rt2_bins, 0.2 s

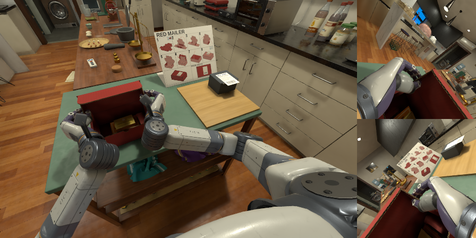R 609 -96 934, 91 38 -16, 38 -92 0, 0, tips 15 39 124, 23 55 126, 7 55 125, -10 43 56, -22 42 51. L 597 121 934, 95 -28 -16, -28 -96 0, 0, tips 15 -39 123, 23 -54 125, 6 -54 125, -10 -43 56, -22 -42 51. Base. Camera 122 -33 1288, 63 -28 -72, -40 -91 0

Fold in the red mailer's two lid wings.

0 123 127 123 130 121 127 255 128 128 128 128 128 128 128 128 128 128 128 128 128 128 128 123 128 122 126 122 128 255 128 128 128 128 128 128 128 128 128 128 128 128 128 128 128 128 128 128
